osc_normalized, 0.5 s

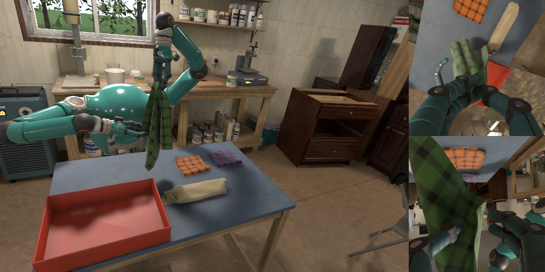R 435 43 228, -16 94 -31, -99 -17 0, 32, tips 0 -25 145, 12 24 147, -12 24 147. L 454 116 439, 26 -10 -96, 90 38 20, 0, tips 0 4 145, 12 -2 147, -12 -2 147. Base. Camera 1330 -113 689, -79 40 -46, 40 91 11

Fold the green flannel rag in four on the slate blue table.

[-0.006, 0.019, -0.004, 0.000, 0.000, 0.000, 0.65, 0.000, 0.036, 0.001, 0.000, -0.035, -0.006, 0.000, -0.035, -0.006, 0.000, 0.000, 0.000, 0.000, 0.000, 0.000, 1.00, 0.000, 0.000, 0.000, 0.000, 0.000, 0.000, 0.000, 0.000, 0.000, 0.000, 0.000, 0.000]
